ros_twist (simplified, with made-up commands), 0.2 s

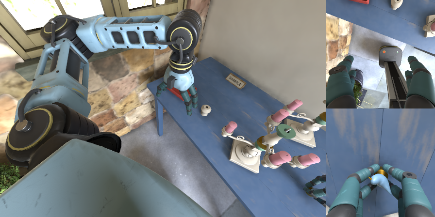R 494 -403 829, 0 0 -100, -97 23 0, 5, tips 19 -10 131, 19 12 131, -19 11 131, -19 -11 131. L 367 186 1080, 0 0 -100, 0 -100 0, 112, tips 19 66 131, 19 -66 131, -19 -66 131, -19 66 131. Base. Camera 112 44 1422, 46 36 -81, 61 -79 0

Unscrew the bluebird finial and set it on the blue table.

right_twist: {linear: {x: 0.000, y: 0.004, z: -0.029}, angular: {x: 0.00, y: 0.00, z: 0.00}}
right_gripper: {position: 0.003}
right_thumb: {thumb_x: 0.000, thumb_y: 0.000, thumb_z: 0.000}
right_index: {index_x: 0.000, index_y: 0.000, index_z: 0.000}
right_middle: {middle_x: 0.000, middle_y: 0.000, middle_z: 0.000}
right_ring: {ring_x: 0.000, ring_y: 0.000, ring_z: 0.000}
left_twist: {linear: {x: 0.000, y: 0.000, z: 0.000}, angular: {x: 0.00, y: 0.00, z: 0.00}}
left_gripper: {position: 0.112}
left_thumb: {thumb_x: 0.000, thumb_y: 0.000, thumb_z: 0.000}
left_index: {index_x: 0.000, index_y: 0.000, index_z: 0.000}
left_middle: {middle_x: 0.000, middle_y: 0.000, middle_z: 0.000}
left_ring: {ring_x: 0.000, ring_y: 0.000, ring_z: 0.000}
cmd_vel: {linear: {x: 0.000, y: 0.000}, angular: {z: 0.00}}
